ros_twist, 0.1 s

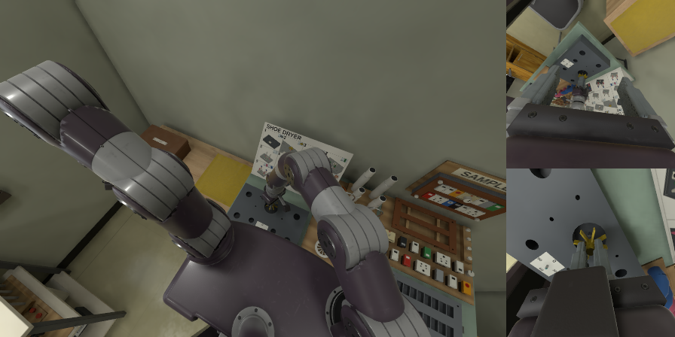R 357 115 101, 0 0 -100, 91 -41 1, 15. L 145 436 352, 25 -37 -90, 82 57 -1, 94. Base. Camera 3 35 967, 47 24 -85, 45 -89 0

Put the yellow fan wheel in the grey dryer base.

right_twist: {linear: {x: 0.002, y: 0.004, z: -0.007}, angular: {x: 0.00, y: 0.00, z: 0.00}}
right_gripper: {position: 0.000}
left_twist: {linear: {x: 0.000, y: 0.000, z: 0.000}, angular: {x: 0.00, y: 0.00, z: 0.00}}
left_gripper: {position: 0.094}
cmd_vel: {linear: {x: 0.000, y: 0.000}, angular: {z: 0.00}}
